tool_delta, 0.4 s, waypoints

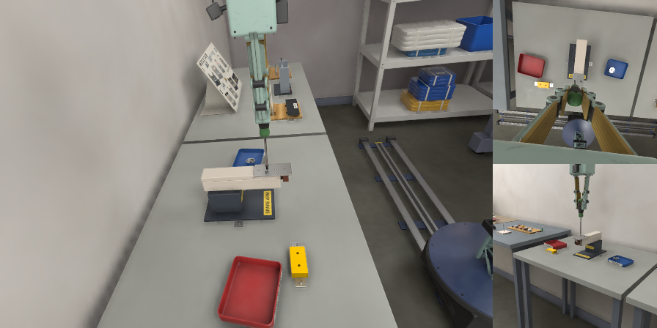R 8 258 564, 0 100 0, 10 0 100, 30. Camera 570, -7 58 81, 99 11 0

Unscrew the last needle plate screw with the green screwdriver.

R500499500500500575492
